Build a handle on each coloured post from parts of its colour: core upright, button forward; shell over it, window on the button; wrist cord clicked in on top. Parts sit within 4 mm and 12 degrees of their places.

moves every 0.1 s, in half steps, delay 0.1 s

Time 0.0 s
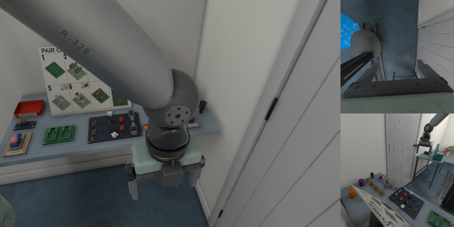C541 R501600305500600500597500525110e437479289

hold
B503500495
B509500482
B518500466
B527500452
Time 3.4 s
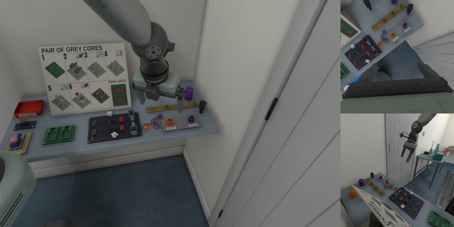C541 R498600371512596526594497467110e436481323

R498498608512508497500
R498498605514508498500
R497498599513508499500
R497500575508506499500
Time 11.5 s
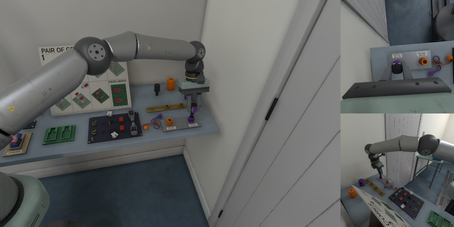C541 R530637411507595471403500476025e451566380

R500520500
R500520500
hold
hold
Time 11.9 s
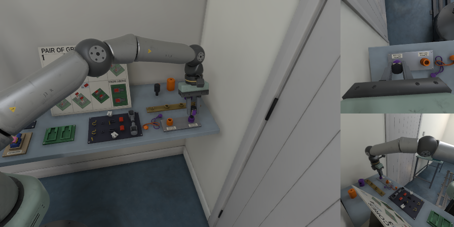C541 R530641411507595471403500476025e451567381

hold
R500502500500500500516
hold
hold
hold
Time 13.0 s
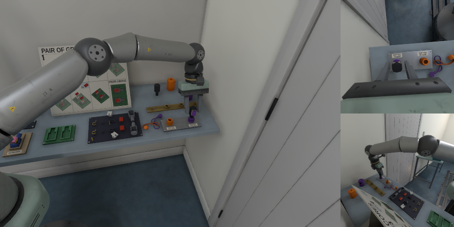C541 R530639411507595471403500476041e451566380

R469462542511510498500
R450488562518518496500
R437502573522522497500
R435508576526524499500
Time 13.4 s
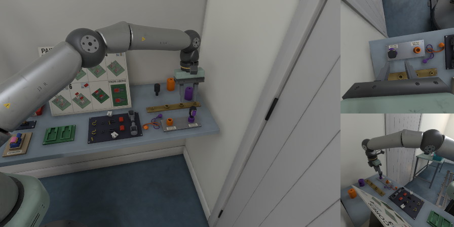C541 R523630421507598479401504484041e446560382

R435512576526524499500
R433510578526524499503
R435510576526524499500
R437510573524524500500
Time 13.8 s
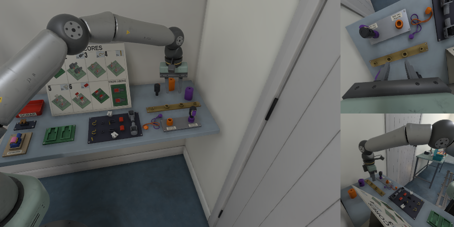C541 R508632438506600497400506504044e435553385

R441508571523522502500
R446508564522520504500
R457506548516516505500
R471504533510510503500e480500507
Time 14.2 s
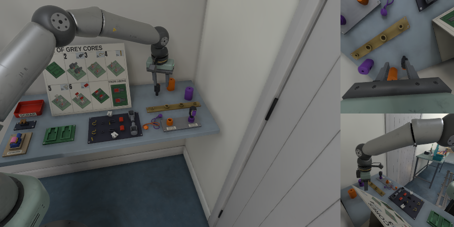C541 R495634453506599514403503522044e427550388

R485502517506506502500
hold
hold
hold
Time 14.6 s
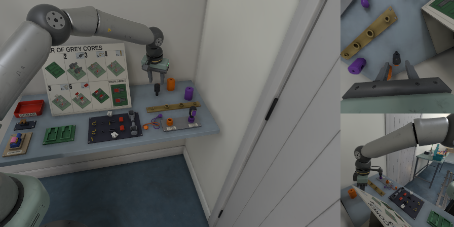C541 R491635458505598519404500527044e424550389

R502510501500508500500
R503520502500518500500
R502534504500518500500
R502542504500512500500
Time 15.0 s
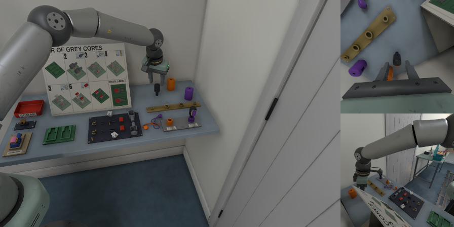C541 R491637458506598519406500534044e424551389

R502540504500506500500
R500530503
R500514503
hold
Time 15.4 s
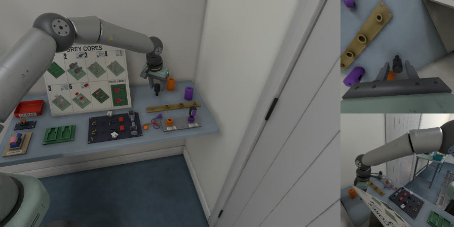C541 R492645459507598518408499539044e425556391

hold
R500502500501500498460
R500502500501500498460
R498500499500500500460
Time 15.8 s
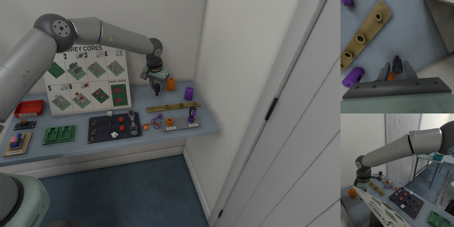C541 R492646459508598519408500539040e425556391

hold
hold
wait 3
R500482500
R501466498498496499500
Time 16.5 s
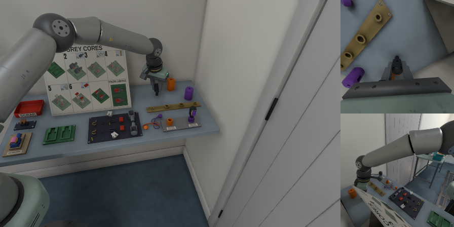C541 R492646459508598519408500539025e424556391

R504468488495478496500
R505480479492458494500
R508490471489446492500
R510496470490440490500
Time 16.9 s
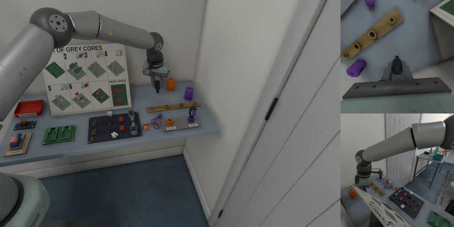C541 R493639456507598516402505518025e425552390

R510500470490438493500
R510498470489438492500
R510498470488438493500
R508498469489438495500
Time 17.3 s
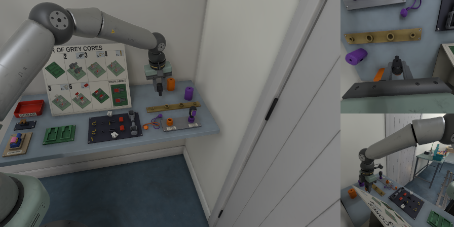C541 R495639449508599511405511470025e427548387

R508498469491438496500
R508496469491440496500
R510498470488438496500
R510496470488438496500
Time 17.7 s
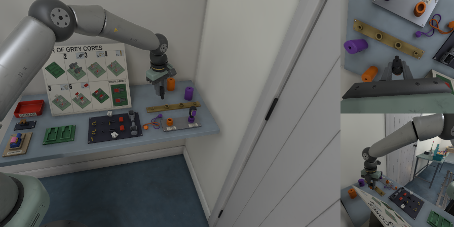C541 R497639442507600507431510429025e430545383

R508496471490438497500
R508496469490438500500
R508496469490438500500
R510496470490438500500
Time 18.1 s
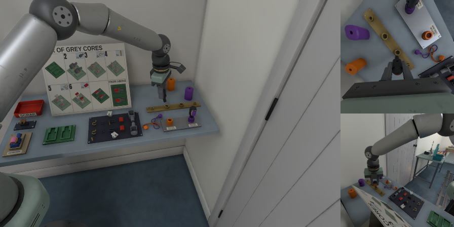C541 R499638435506600502472503404025e433542380

R510496470489438502500
R510496470489438502500
R507494470490438503500
R508496469490438503500
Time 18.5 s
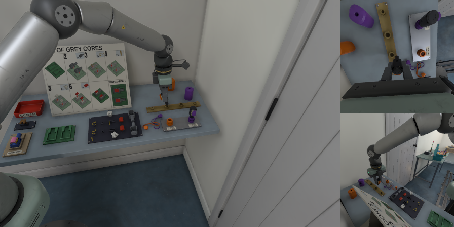C541 R501637428506600497521495402025e437539376

R508498469490438503500
R508498471489438505500
R510496470489438505500
R510498470491438506500
